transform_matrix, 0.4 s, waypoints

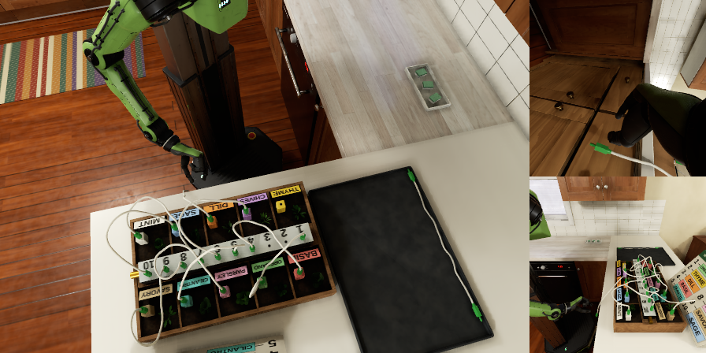R 205 -300 828, 70 -46 -55, 56 83 2, 16, tips 15 25 124, 15 69 125, 6 44 74, -10 40 67. Base. Camera 766 -473 1934, -32 28 -90, 70 72 -2
matrix: -0.445 0.556 0.702 0.205 0.320 0.831 -0.455 -0.300 -0.837 0.022 -0.547 0.828; gripper: 0.016; thumb: 0.015 0.025 0.124; index: 0.015 0.069 0.125; middle: 0.006 0.044 0.074; ring: -0.010 0.040 0.067
base: 0.000 0.000 0.000

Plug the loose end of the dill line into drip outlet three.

matrix: -0.428 0.558 0.711 0.213 0.327 0.829 -0.453 -0.343 -0.842 0.039 -0.537 0.818; gripper: 0.015; thumb: 0.016 0.025 0.124; middle: 0.006 0.043 0.074; ring: -0.010 0.040 0.068
